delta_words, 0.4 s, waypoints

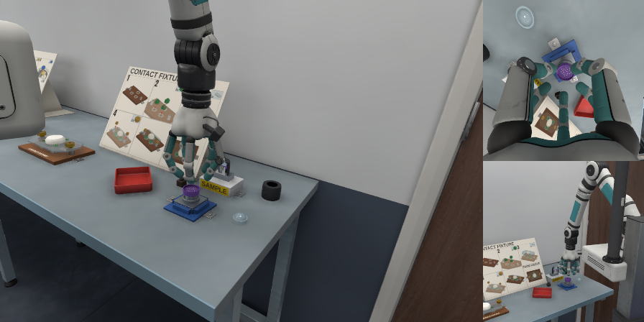R -83 273 590, 0 100 0, -93 0 37, 47, tips 0 -32 146, 30 -10 146, 19 25 146, -18 26 146, -30 -10 146. Base. Camera 370, 3 38 93, 100 -8 0

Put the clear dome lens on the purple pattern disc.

R right 78 up 19 near 30 tipaway 0 open 3t500499500i501500500m501500500r499501500l499499500 B500500500
